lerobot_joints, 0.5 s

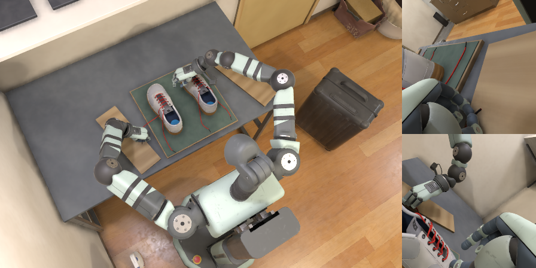R joints 111 35 63 79 18 -38 -89, 585 -69 942, 5 31 -95, 27 91 31, 9, tips 12 24 105, 13 55 105, 6 37 62, -8 33 55. L joints 104 30 45 76 32 -51 -141, 500 170 768, 1 2 -100, 38 92 2, 0, tips 15 -36 91, 16 -47 92, 5 -36 62, -8 -34 55. Torso joints 639. Base. Camera -30 280 2260, 27 -23 -94, -51 -86 6
{"right_j1.pos": 110.6, "right_j2.pos": 35.1, "right_j3.pos": 62.5, "right_j4.pos": 79.2, "right_j5.pos": 17.9, "right_j6.pos": -38.0, "right_j7.pos": -89.3, "right_grip.pos": 12, "right_thumb_x.pos": 12.4, "right_thumb_y.pos": 23.8, "right_thumb_z.pos": 104.7, "right_index_x.pos": 12.5, "right_index_y.pos": 54.6, "right_index_z.pos": 105.4, "right_middle_x.pos": 5.5, "right_middle_y.pos": 36.8, "right_middle_z.pos": 62.0, "right_ring_x.pos": -8.2, "right_ring_y.pos": 33.4, "right_ring_z.pos": 55.5, "left_j1.pos": 104.4, "left_j2.pos": 30.2, "left_j3.pos": 44.8, "left_j4.pos": 76.3, "left_j5.pos": 32.0, "left_j6.pos": -51.5, "left_j7.pos": -140.8, "left_grip.pos": 0, "left_thumb_x.pos": 14.9, "left_thumb_y.pos": -36.4, "left_thumb_z.pos": 91.0, "left_index_x.pos": 15.7, "left_index_y.pos": -46.8, "left_index_z.pos": 91.8, "left_middle_x.pos": 5.4, "left_middle_y.pos": -36.4, "left_middle_z.pos": 61.7, "left_ring_x.pos": -8.3, "left_ring_y.pos": -33.9, "left_ring_z.pos": 54.9, "t1.pos": 638.6, "forward.pos": 0.0, "left.pos": 0.0, "turn_left.pos": 0.0}

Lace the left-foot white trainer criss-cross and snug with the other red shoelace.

{"right_j1.pos": 110.7, "right_j2.pos": 35.2, "right_j3.pos": 62.6, "right_j4.pos": 79.4, "right_j5.pos": 17.9, "right_j6.pos": -37.9, "right_j7.pos": -89.3, "right_grip.pos": 11, "right_thumb_x.pos": 12.8, "right_thumb_y.pos": 23.2, "right_thumb_z.pos": 104.2, "right_index_x.pos": 11.9, "right_index_y.pos": 54.7, "right_index_z.pos": 105.6, "right_middle_x.pos": 5.5, "right_middle_y.pos": 36.8, "right_middle_z.pos": 61.8, "right_ring_x.pos": -8.3, "right_ring_y.pos": 33.7, "right_ring_z.pos": 55.0, "left_j1.pos": 107.5, "left_j2.pos": 30.9, "left_j3.pos": 44.5, "left_j4.pos": 77.8, "left_j5.pos": 32.9, "left_j6.pos": -52.6, "left_j7.pos": -139.9, "left_grip.pos": 0, "left_thumb_x.pos": 15.9, "left_thumb_y.pos": -44.5, "left_thumb_z.pos": 86.1, "left_index_x.pos": 16.8, "left_index_y.pos": -39.2, "left_index_z.pos": 87.9, "left_middle_x.pos": 5.4, "left_middle_y.pos": -36.4, "left_middle_z.pos": 56.7, "left_ring_x.pos": -8.3, "left_ring_y.pos": -33.9, "left_ring_z.pos": 51.6, "t1.pos": 638.6, "forward.pos": 0.0, "left.pos": 0.0, "turn_left.pos": 0.0}
